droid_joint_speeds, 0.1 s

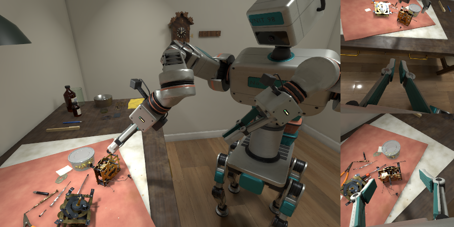R joints 135 10 -120 58 -142 126 67, 792 -307 166, 18 -67 -72, -96 -28 3, 108. L joints 124 33 -85 114 97 -64 -129, 629 -26 188, 40 -61 -68, -82 -57 3, 12. Torso joints 134. Camera 1085 111 468, -72 -56 -41, -61 79 -2

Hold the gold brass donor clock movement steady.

[0.52, 0.13, -0.06, 0.39, 0.08, 0.06, 0.16, 0.25, 0.26, 0.01, 0.21, 0.18, 0.00, -0.25, 0.22, 0.91, -0.092]
